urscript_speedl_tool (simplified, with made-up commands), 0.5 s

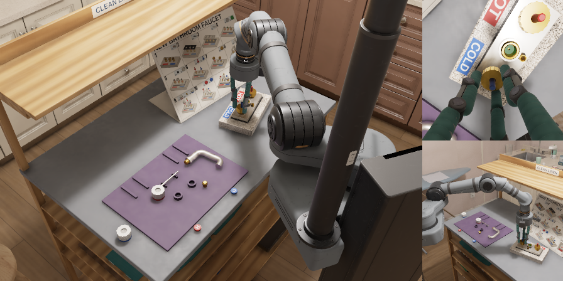R 114 989 1202, 0 100 0, 64 0 77, 35. Base. Camera 1072, 0 70 72, 100 0 0

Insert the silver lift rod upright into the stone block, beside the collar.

speedl(in_tool([0.000, 0.000, -0.002, 0.00, 0.00, 0.01]), a=5)
rq_move(155)
set_base([0.000, 0.000, 0.000])
